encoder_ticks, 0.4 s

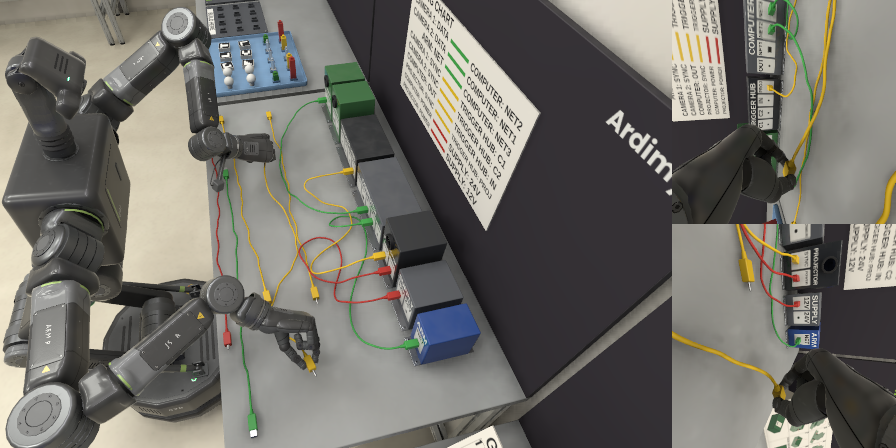R joints 124 88 -116 124 39 -69 15, 467 -489 947, 18 -68 -71, 97 25 0, 2, tips 15 35 124, 16 61 125, 7 45 63, -10 42 56, -22 42 51. L joints 128 18 -119 123 61 -94 72, 464 132 946, 20 68 -71, -96 28 0, 4, tips 15 -33 125, 15 -60 126, 7 -45 64, -10 -42 57, -22 -42 51. Torso joints 213. Base. Camera 443 -815 1777, 15 61 -78, 97 -23 0
3462,3048,730,3454,2491,1259,2219,2,15,35,124,16,61,125,7,45,63,-10,42,56,-22,42,51,3499,2251,695,3448,2742,974,2871,4,15,-33,125,15,-60,126,7,-45,64,-10,-42,57,-22,-42,51,213,0,0,2048

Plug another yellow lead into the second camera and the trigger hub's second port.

3440,2923,765,3496,2533,1273,2248,0,17,51,119,18,44,119,7,45,63,-11,42,56,-22,42,51,3529,2360,670,3476,2647,1110,2718,0,17,-42,122,17,-51,124,7,-45,64,-10,-42,57,-22,-42,51,216,0,0,2048
